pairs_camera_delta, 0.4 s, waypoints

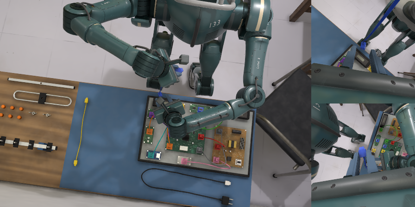R 68 -108 1035, 46 0 89, 37 91 -19, 17. L 28 -17 1255, -23 -49 84, 93 -37 4, 34. Base. Camera 1420, 1 -21 -98

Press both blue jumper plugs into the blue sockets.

R: position x=+0 y=+0 z=+0 grip=-17 | L: position x=-7 y=-17 z=+28 rotation rx=+0.0 ry=+0.4 rz=-0.1 | base forward=+0 left=+0 turn_left=+0.0
